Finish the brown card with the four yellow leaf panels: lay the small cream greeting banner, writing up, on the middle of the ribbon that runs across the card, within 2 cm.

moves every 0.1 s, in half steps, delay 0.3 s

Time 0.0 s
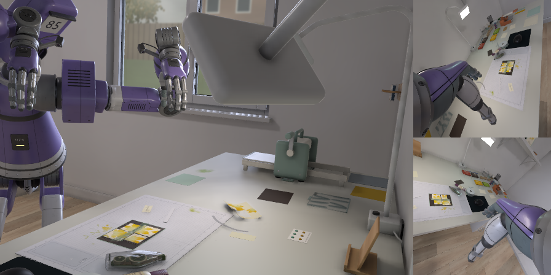C510 R395527473500600500533500406096t515488623i521606624m504606625r487607622e320486461 L475526512500600500467500594096t515512623i521394624m504394625r487393622e469528590

hold
Lm500502500
Li498500500m500519499r500511501
Li496500500m500544485r500542494
Li495500500m502556462r502564467
Li496500500m502543456r503553448
Lm502519467r503526454
Lr501503475
Lm500501493r500500491
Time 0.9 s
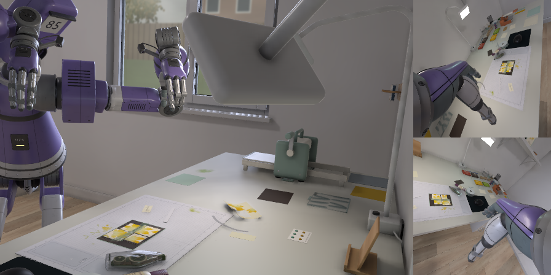C510 R395527473500600500533500406096t515488623i521606624m504606625r487607622e320486461 L475526512500600500467500594077t515512623i517395624m505446601r488448605e469528590

Li500503501m500500496r500499496
L497512493500492500500t500494501i500511501r500500498
L493530481500480500500t500489502i500516500
L489554469500468500500t500488501i500514496
L486572458500460500500t500489499i500512488
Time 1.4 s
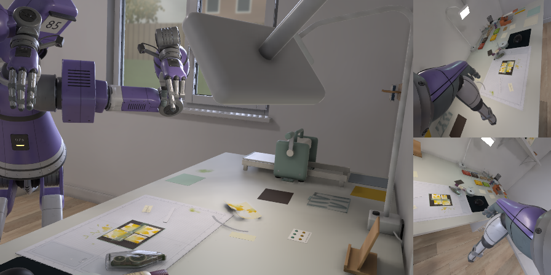C510 R395527473500600500533500406096t515488623i521606624m504606625r487607622e320486461 L475526512500600500467500594071t515512623i515396624m506456575r490460566e469528590

L484582454500456500500t500490494i501512484
L482584453500454500500t500489487i501511487
L482588453498452499500t501488484i501510494
L484590454498448499500t501490487i501508498
L486588458499448502500t501488493
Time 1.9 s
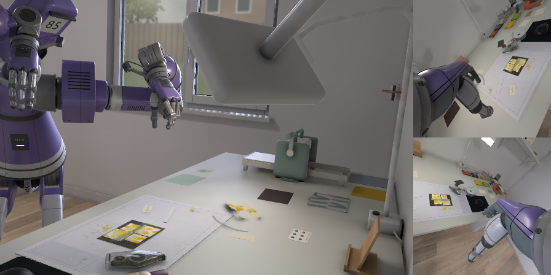C510 R395527473500600500533500406096t515488623i521606624m504606625r487607622e320486461 L472543503500600501438499579040t515494622i516421611m506456575r490460566e469528589

L485592460499448502500t499498499i500503499m500500499
L487592464498450499500t500491498i501510497m500500497r500500498
Re500500500 L488594466498452499500t500498499i500501500m500501500r499500500e511496410
L489586472500454500500t501497499m500500501r500500501
L492578479500458500500i499498501r500500501
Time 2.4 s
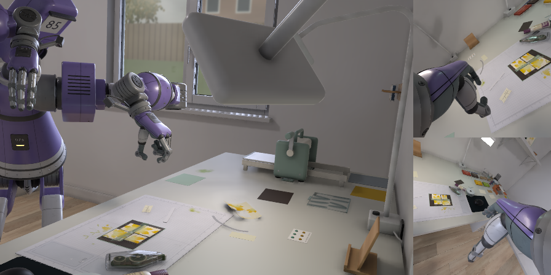C510 R395527473500600500533500406096t515488623i521606624m504606625r487607622e320486461 L468567492500600500409499542022t516480607i517431607m506456574r490460566e474523575

L495560485498466499500t500499501i499498501
L497540493498474499500t500499500i500499500
L499520497500484500500e499494478
L500508500500494500500
hold
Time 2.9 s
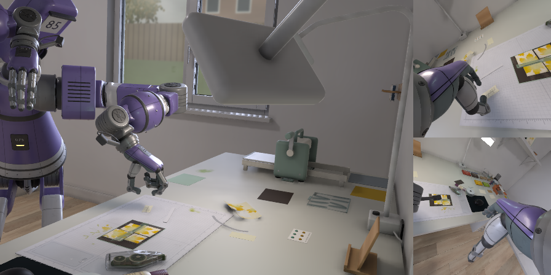C510 R395527473500600500533500406096t515488623i521606624m504606625r487607622e320486461 L466587486500600500400500507017t517476607i517432608m506456574r490460566e475524554

hold
L500500500
L501502498
L501508498
L503510499
L504512498
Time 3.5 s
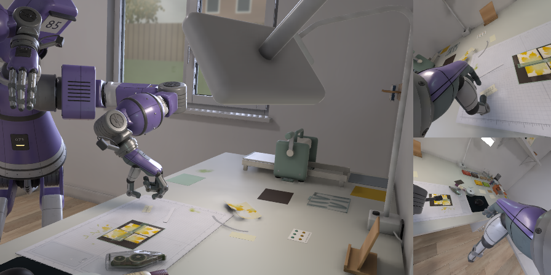C510 R395527473500600500533500406096t515488623i521606624m504606625r487607622e320486461 L466589486500600500400500502017t517475606i517431607m506456575r490460566e475523551

L504510498
L502510497
L501510498
L503512499
L503512499
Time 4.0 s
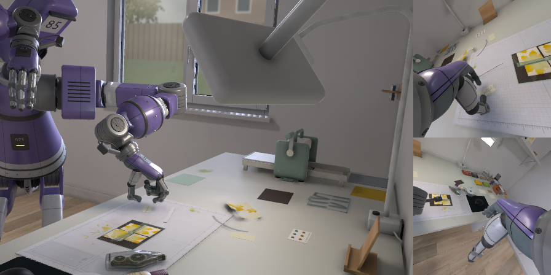C510 R395527473500600500533500406096t515488623i521606624m504606625r487607622e320486461 L467591485500600500400500503017t517475606i517431607m506456575r490460566e475524550

L504512498499500502500
L501510498
L501510498
L500510500
L500510500
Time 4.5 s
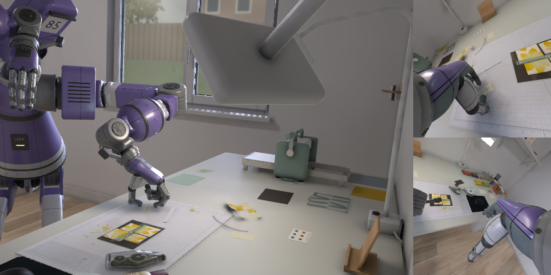C510 R395527473500600500533500406096t515488623i521606624m504606625r487607622e320486461 L467595485500600500400500502017t517475606i517431607m506456575r490460566e475524550

L500512500
L500500500
hold
Li499500501
hold
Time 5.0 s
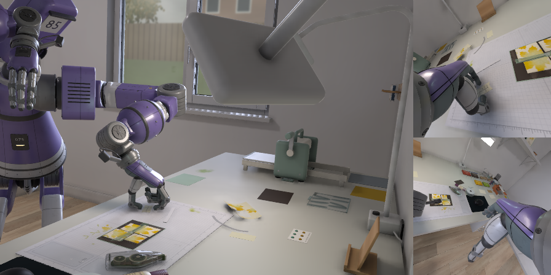C510 R394527473500600500533500406096t515488623i521606624m504606625r487607622e320486461 L467596484500600499400500503017t517475606i517431607m506456575r490460566e475525549

hold
Li500499501
Lt500497500i500502500
Lt501495500i501505500
hold
Li500505500
L500500500t500498500i500504500
Li500504500
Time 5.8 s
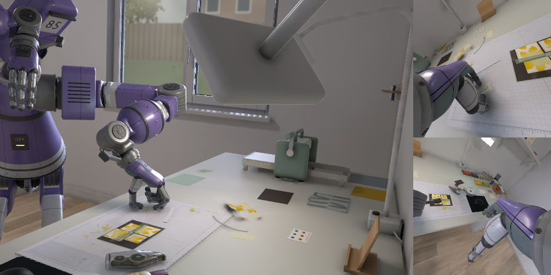C510 R395527473500600500533500406096t515488623i521606624m504606625r487607622e320486461 L467596485500600499400500503012t517472606i518434607m506456575r490460566e475525549

Lt500498500i501504500
Lt500497500i500504500
Lt500500499i500501500
Lt500498499i500502499m500500498r500500498
Lt501497498i501503498m500500497r500500497
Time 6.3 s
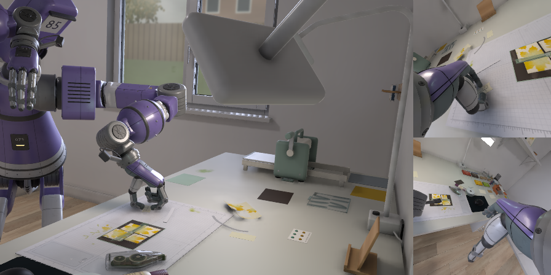C510 R395527473500600500533500406096t515488623i521606624m504606625r487607622e320486461 L467596485500600500400500503007t517469606i518439608m506456575r490460566e475525549

Lt501496498i501504498m500500497
Lm500500497r500500497
Lm500500497r500500497
hold
L500500500m500500497r500500497
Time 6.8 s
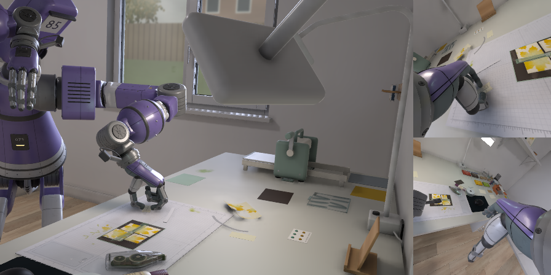C510 R395527473500600500533500406096t515488623i521606624m504606625r487607622e320486461 L467596485500600500400500503006t518469606i518439608m506456572r490460563e475525549

L500494500
L501486498m500500497r500499498
L501480491500504500500
L498478480500510500500t500497499m500499497r500499499
L497478460502516501500
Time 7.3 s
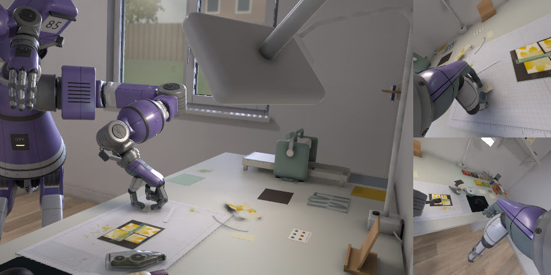C510 R395527473500600500533500406096t515488623i521606624m504606625r487607622e320486461 L467595485500600500400500503006t518468606i518439608m506456567r490460559e475525549

L495480440502520501500
L494486419500524500500
L492494403498526499500
L493500399498528499500e479500428
L492506400500528500500e479506435
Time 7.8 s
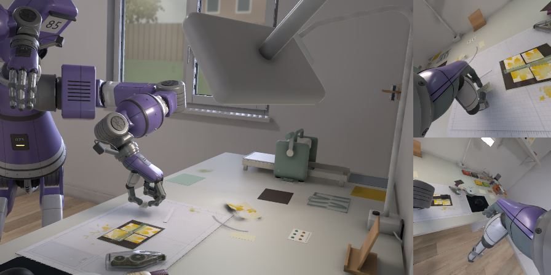C510 R395527473500600500533500406096t515488623i521606624m504606625r487607622e320486461 L467590475499600501401499515006t518468606i518439608m506455564r490458558e474522545

L494512416500526500500
L495516433498522499500
L497518456498518499500
L500518474498514499500
L500510488
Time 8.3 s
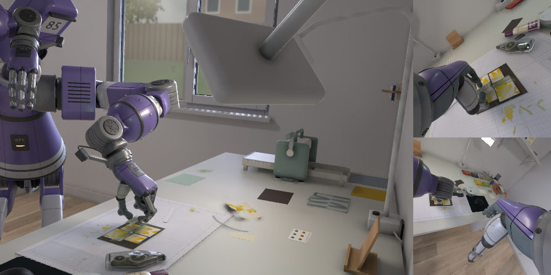C510 R395527473500600500533500406096t515488623i521606624m504606625r487607622e320486461 L465591450499600501407499538006t518468607i518439608m506455564r490458558e469521528

hold
L500500500
hold
hold
L500504500
L500508500
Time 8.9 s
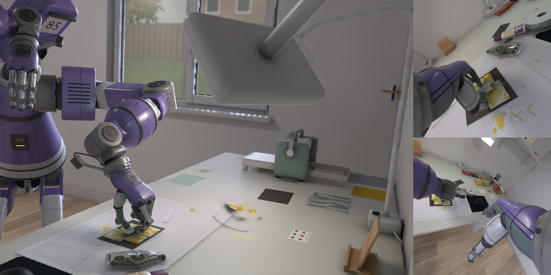C510 R395527473500600500533500406096t515488623i521606624m504606625r487607622e320486461 L465594445500600500411500545006t518468607i518439608m506455564r490458558e468523524

L500510500
L500508500
L500506500
L500508500r500499499
Lt500498499i500502499m500501502r500500501
L500510500t500501500i500499500m500501507r500501505
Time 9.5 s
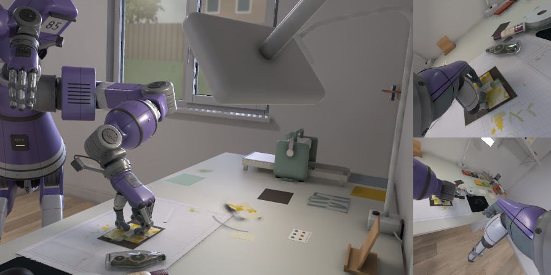C510 R395527473500600500533500406096t515488623i521606624m504606625r487607622e320486461 L465595445500600500411500545006t518468606i518439608m506455564r490458558e468523524

Lt499507501i499492500m500501509r500502508
L500508500t500508501i499491500
Lt499509502i498491500m500501503
L501504503t500507501i499493501m500500502
Lt500506501r500500501
hold
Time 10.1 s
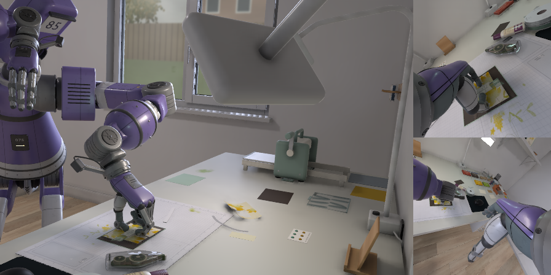C510 R395527473500600500533500406096t515488623i521606624m504606625r487607622e320486461 L465596445500600500411500545012t517472606i518434607m506457572r490460565e467523524

Lt500499500i500500501
Lt500495499i500504499m500500497r500500497
hold
Lm500500497
L500502500i500501500m500500498r500500498
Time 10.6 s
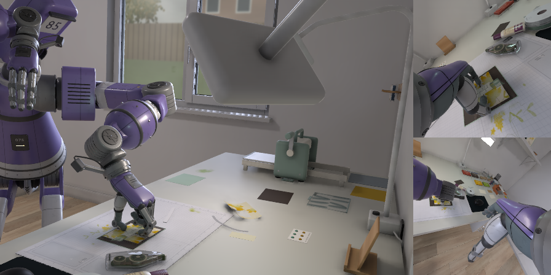C510 R394527473500600500533500406096t515488623i521606624m504606625r487607622e320486461 L465596445500600500411500545020t517478606i517429607m506457574r490460566e468523524

L500492500t500500501i500499501m500500499r500500499
L500478500t500504501i500497501m500500502r500500502
L497458501t499511502i499490502m500500504r500500504
L493442503t499504501i499497501
L486428508t499506500i499494500
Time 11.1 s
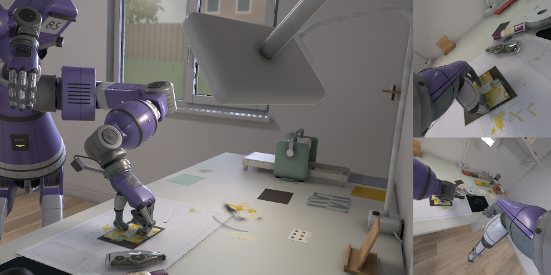C510 R395527473500600500533500406096t515488623i521606624m504606625r487607622e320486461 L465595445500600500411500545014t517473606i517432607m506457570r490460562e468523524

L479420511t499508506i499492506
L469418516t499513513i499486515
L462424519502500501500t499515516i499483517
L462442519t499518511i500483510
L467462515t502518505i500486503
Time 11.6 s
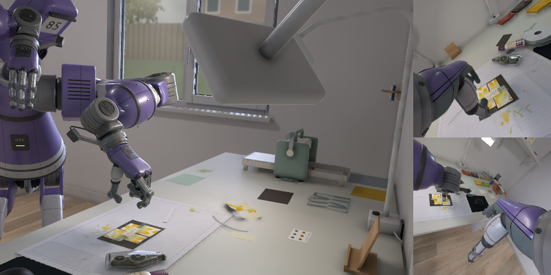C510 R395527473500600500533500406096t515488623i521606624m504606625r487607622e320486461 L461577447500600500411500545031t516485610i516420611m506457574r490460566e468516527

L482484510t501513501i500489499
L493494503
Lt499504499e503508502
hold
hold
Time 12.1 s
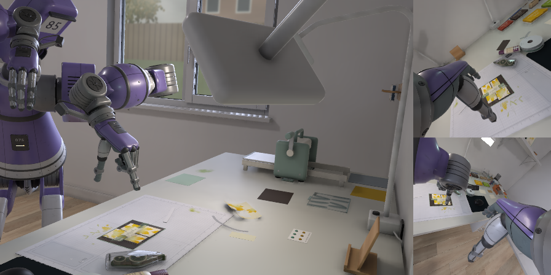C510 R395527473500600500533500406096t515488623i521606624m504606625r487607622e320486461 L454566451500600500411500545069t516510624i515395624m506457574r490460566e468509528

hold
hold
hold
hold
hold
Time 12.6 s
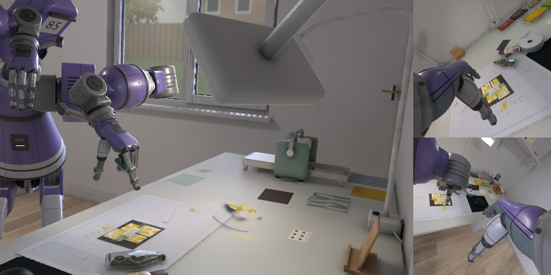C510 R395527473500600500533500406096t515488623i521606624m504606625r487607622e320486461 L454566451500600500411500545071t515513623i515396624m506457574r490460566e468511528

hold
hold
hold
hold
hold
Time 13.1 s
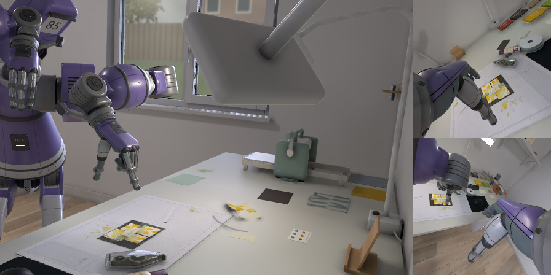C510 R395527473500600500533500406096t515488623i521606624m504606625r487607622e320486461 L454566451500600500411500545071t515513623i515396624m506457574r490460566e468511528

done
